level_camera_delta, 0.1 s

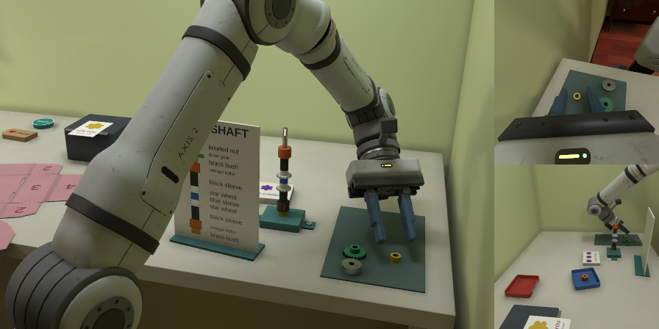R 228 438 778, 8 64 -76, -100 0 -10, 36. Camera 483, 0 38 92, 100 0 0

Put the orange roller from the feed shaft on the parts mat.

R486471534500491500500
